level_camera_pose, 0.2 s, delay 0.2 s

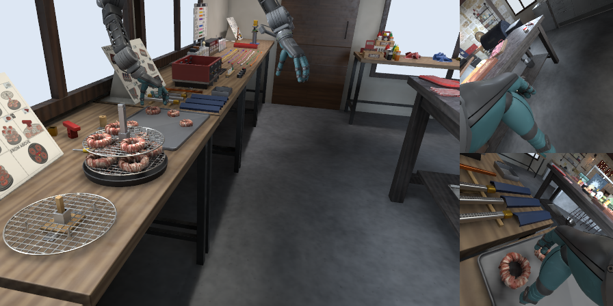R -321 446 1491, 0 100 0, 95 0 32, 84, tips 15 -3 125, 23 96 126, 6 96 125, -10 40 66. L 240 266 1316, 0 100 0, -62 0 78, 96, tips 15 12 123, 21 -106 124, 4 -106 125, -13 -107 122. Base. Camera 1368, 2 42 91, 100 -5 0
R420612623500600500595500532084t500500500i500500500m500500500r500500500 L560566579500600500438500578096t500500500i500500500m500500500r500500500 B500500500

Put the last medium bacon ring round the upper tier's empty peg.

R420612623500600500595500532083
